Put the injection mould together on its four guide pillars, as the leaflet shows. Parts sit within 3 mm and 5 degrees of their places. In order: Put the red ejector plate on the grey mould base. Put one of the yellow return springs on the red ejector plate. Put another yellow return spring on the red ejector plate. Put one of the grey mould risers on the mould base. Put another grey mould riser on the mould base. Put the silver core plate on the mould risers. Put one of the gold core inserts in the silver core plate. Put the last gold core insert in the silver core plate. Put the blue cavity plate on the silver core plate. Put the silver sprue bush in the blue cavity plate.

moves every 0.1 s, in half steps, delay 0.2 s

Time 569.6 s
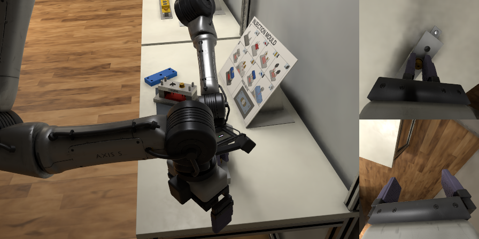C538 R505617338509600503563497422094e420574342 L525672421514596474412500452018e510576496

L488448542502490501500
L477452571502484501500
L469464591500480500500
L465476598500476500500
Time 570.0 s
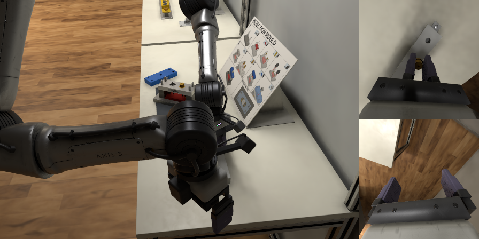C538 R505617338509600503563497422094e420574342 L523663427515596475415500447018e513575505

L464484603500476500500
L463486604500476500500
L463488604500474500500e458496601
L464488603500474500500e453492598
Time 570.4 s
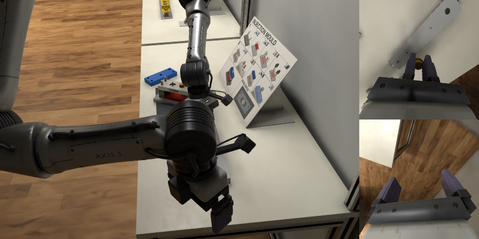C538 R505617338509600503563497422094e420574342 L515658449520596478425500433018e511575528

L463488604500476500500
L465486605500476500500
L464486603502476501500
L464486603502476501500
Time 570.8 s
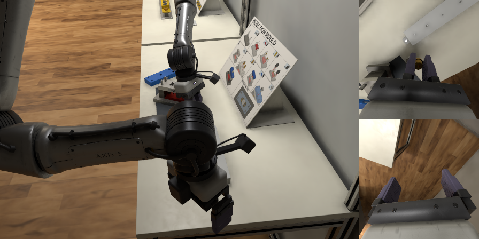C538 R505617338509600503563497422094e420574342 L507655472523596482439500420018e502573550

L464486603500476500500
L464488603500476500500
L464488603500476500500
L465490601500476500500
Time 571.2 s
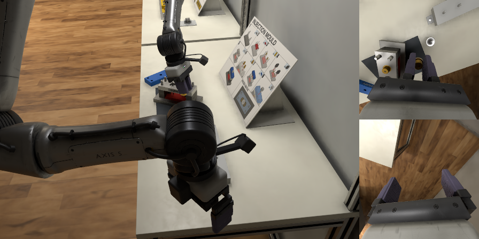C538 R505617338509600503563497422094e420574342 L499651495526596487455500411018e492566568

L466496596500476500500
L469504587500478500500
L479516560501486498500
L491524530501494498500
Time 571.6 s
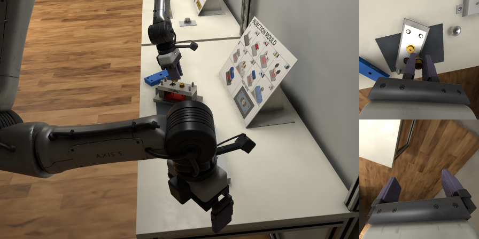C538 R505617338509600503563497422094e420574342 L492650514527596491470500404018e481555582

L497518508
L499506502
hold
hold
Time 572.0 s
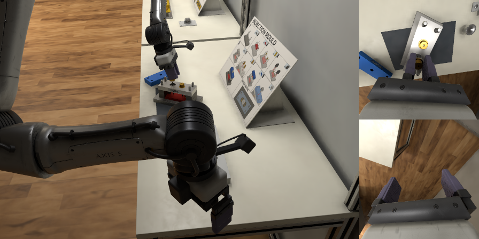C538 R505617338509600503563497422094e420574342 L490654522529596493477500403018e478553585

hold
L500502500
L500504500
L500506500
L500508500
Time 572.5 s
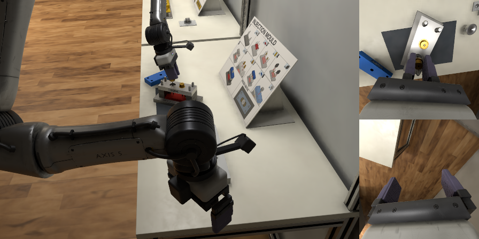C538 R505617338509600503563497422094e420574342 L489654522529596493477500403018e478553585

L500508500
L500508500
L500510500
L500510500
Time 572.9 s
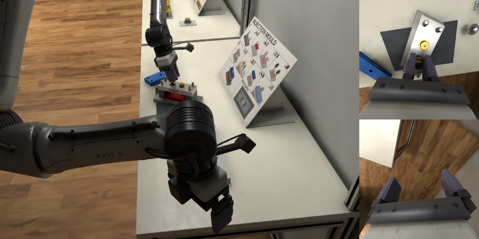C538 R505617338509600503563497422094e420574342 L489656522529596493477500403018e478554584

L500508500
L500508500
L500510500
L500510500
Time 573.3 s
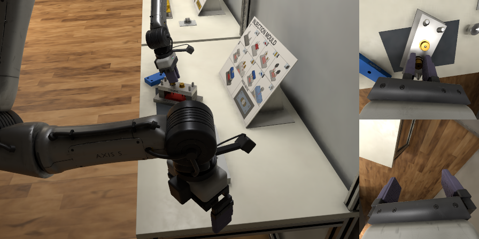C538 R505617338509600503563497422094e420574342 L490658522529596493477500403018e478556583

L500510500
L500508500
L500508500
L500508500
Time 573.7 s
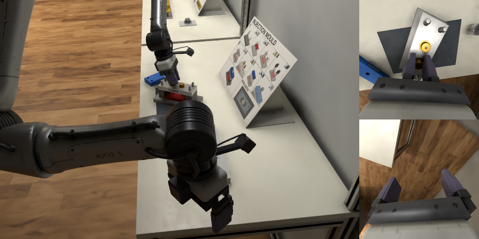C538 R505617338509600503563497422094e420574342 L490660522529596493477500403018e477557582

L500506500
hold
hold
L500500500
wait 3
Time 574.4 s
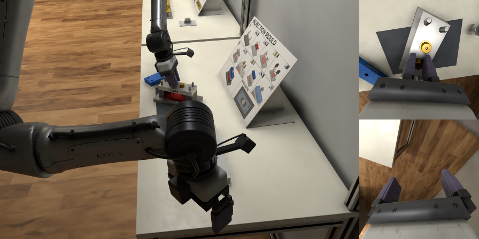C538 R505617338509600503563497422094e420574342 L490661523529596493477500403018e477558582

L500500500500500500511
hold
hold
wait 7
L500492500
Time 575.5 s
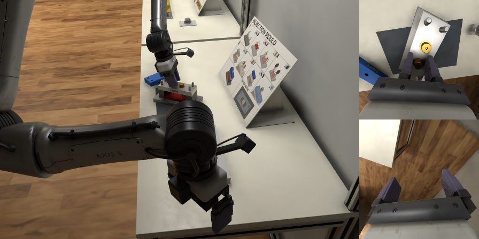C538 R505617338509600503563497422094e420574342 L490661523529596493477500403028e477558582

L499472502500498500500
L495458511500494500540
L490460531500484500540
L484470549500474500540
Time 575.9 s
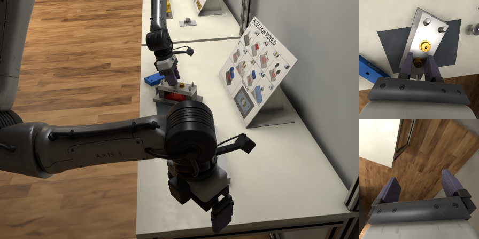C538 R505617338509600503563497422094e420574342 L489659523529596494477500403029e477556583

L481484561500468500540
L478496569500464500540
L477504571500464500533
L475506570500464500500
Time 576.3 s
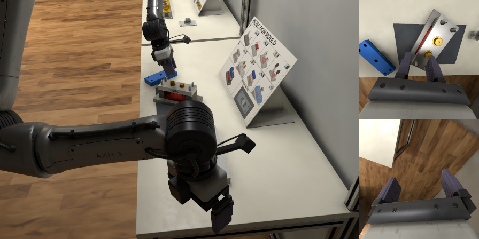C538 R505617338509600503563497422094e420574342 L486652532529596499495500400041e473548589

L477506568500464500500
L477506568500464500500
L477508571500464500500
L475512570500464500500
